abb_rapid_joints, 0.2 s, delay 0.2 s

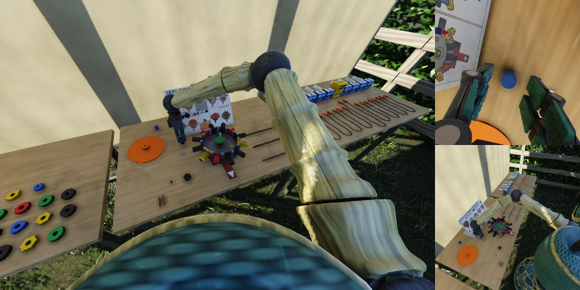R joints 105 0 55 77 116 61 138, 783 182 862, 0 0 -100, -95 -31 1, 48. Torso joints 645. Base. Head -4 48. Camera 129 -5 1492, 67 -4 -74, -6 -100 0
MoveAbsJ [105.4,0.2,54.9,77.4,115.9,61.3,137.5], vmax, fine, tool0;
g_MoveTo 48.4;
Set_torso [645.5];
Set_base [0.0,0.0,0.0];
Set_head [-3.7,48.0];

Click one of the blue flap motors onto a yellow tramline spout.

MoveAbsJ [104.2,0.0,54.1,77.2,115.2,60.2,137.8], vmax, fine, tool0;
